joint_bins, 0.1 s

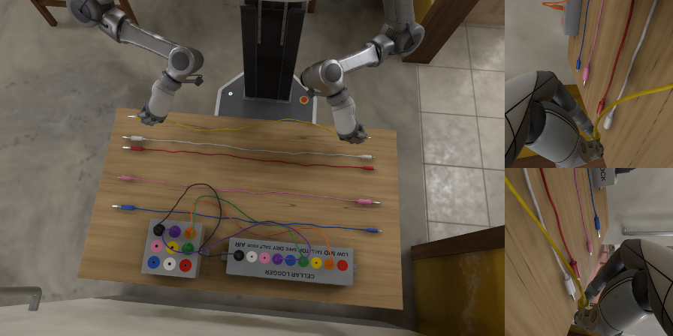R joints 8 53 -65 130 -26 -107 50, 395 -364 64, 2 -73 -68, 100 1 1, 2, tips 16 37 135, 18 64 136, 7 47 72, -11 45 63. L joints -3 30 -50 125 -41 -104 28, 395 308 60, -1 73 -68, -100 -2 0, 0, tips 16 -38 135, 17 -61 136, 7 -47 72, -11 -44 63. Torso joints 831. Base. Camera 851 27 1045, -31 -4 -95, -10 99 -1

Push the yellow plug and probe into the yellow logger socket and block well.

132 128 141 135 144 130 129 0 128 128 128 128 128 128 128 129 128 128 128 128 133 120 141 133 140 128 121 0 128 127 128 128 129 127 128 128 127 128 128 127 128 128 128 128
